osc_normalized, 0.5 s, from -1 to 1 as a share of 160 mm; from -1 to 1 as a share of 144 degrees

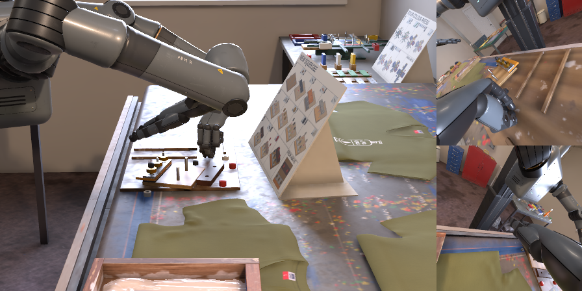R 321 -350 191, -2 4 -100, -51 86 5, 28, tips 58 103 74, 33 143 96, 6 153 101, -22 145 97. L 570 118 26, 0 0 -100, 75 66 0, 9, tips 17 -34 124, 25 -60 125, 6 -60 124, -13 -41 67. Base. Camera -84 -1615 657, 35 88 -32, 93 -37 0

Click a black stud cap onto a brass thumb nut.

[0.000, 0.000, 0.000, 0.000, 0.000, 0.000, 0.40, 0.000, 0.000, 0.000, 0.000, 0.000, 0.000, 0.000, 0.000, 0.000, 0.000, 0.000, 0.000, 0.000, 0.000, 0.000, 0.000, 0.000, 0.000, 1.00, 0.004, -0.057, -0.024, 0.004, 0.015, -0.012, 0.000, 0.014, -0.012, 0.000, 0.000, -0.019, 0.000, 0.000, 0.000]
